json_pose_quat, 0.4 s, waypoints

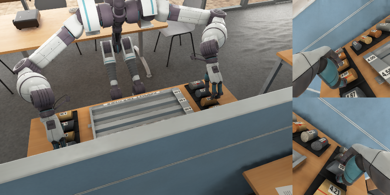R 810 -454 50, 10 0 -99, 99 4 10, 41, tips 22 28 153, 30 89 155, 6 89 154. L 740 364 87, 11 -1 -99, -99 3 -11, 48, tips 21 -24 153, 30 -93 155, 6 -93 154. Base. Camera 1406 -232 873, -67 21 -71, 31 95 -1
{"right": {"position": [0.810, -0.454, 0.050], "rotation": [0.037, 0.692, 0.721, 0.034], "gripper": 0.041, "thumb": [0.022, 0.028, 0.153], "index": [0.030, 0.089, 0.155], "middle": [0.006, 0.089, 0.154]}, "left": {"position": [0.740, 0.364, 0.087], "rotation": [0.037, -0.694, 0.718, -0.041], "gripper": 0.048, "thumb": [0.021, -0.024, 0.153], "index": [0.030, -0.093, 0.155], "middle": [0.006, -0.093, 0.154]}, "base": [0.000, 0.000, 0.000]}

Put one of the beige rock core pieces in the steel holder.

{"right": {"position": [0.793, -0.405, 0.105], "rotation": [0.033, 0.596, 0.801, 0.039], "gripper": 0.026, "thumb": [0.024, 0.057, 0.145], "index": [0.030, 0.069, 0.150], "middle": [0.006, 0.079, 0.151]}, "left": {"position": [0.739, 0.364, 0.087], "gripper": 0.049, "thumb": [0.022, -0.023, 0.153], "index": [0.030, -0.092, 0.155]}}
